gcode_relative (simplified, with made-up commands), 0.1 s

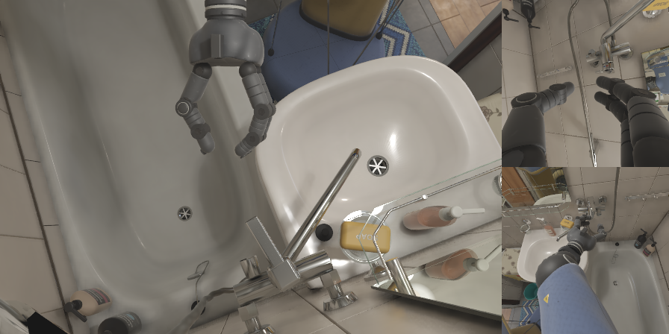R 802 -27 1251, 84 36 -40, -31 93 21, 36, tips 0 -31 176, 15 28 177, -15 28 177. Camera 945 81 1880, -19 -9 -98, -41 91 -1

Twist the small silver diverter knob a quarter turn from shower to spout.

G91 G1 X2.7 Y0.3 Z-6.6 A7.3 B2.6 C-1.6 S42.8
